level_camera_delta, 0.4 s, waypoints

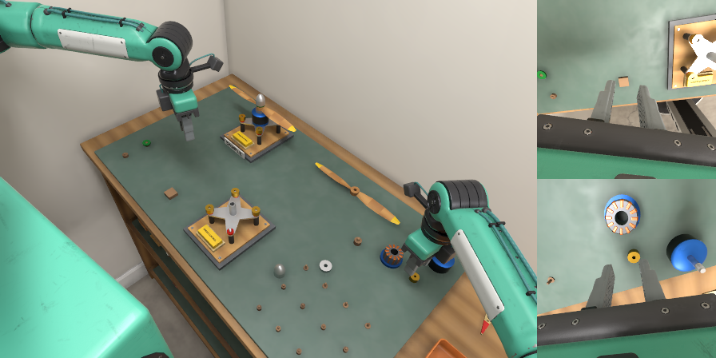R 321 691 388, -1 100 -1, 84 1 54, 33. L -181 565 659, 0 100 0, 41 0 -91, 29. Base. Camera 769, 1 74 67, 100 -1 0

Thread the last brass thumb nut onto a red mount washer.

R511524499501481499500 L405487570500461500500 B500500500
